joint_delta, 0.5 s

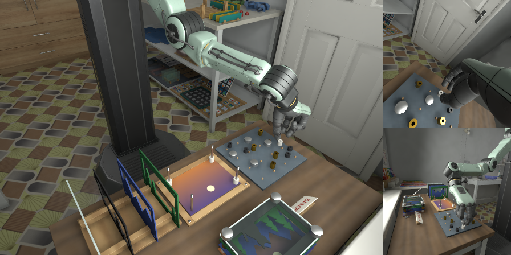R joints -9 44 44 37 -84 -85, 694 228 781, -1 0 -100, -3 100 0, 20, tips 19 36 149, 31 75 150, 8 76 150, -13 49 79. Torso joints 614. Base. Camera 1060 -389 1304, -65 45 -61, 57 82 1

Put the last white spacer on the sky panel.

R500506455503532477499t500500500i500500500m500500500r500500499 B500500500
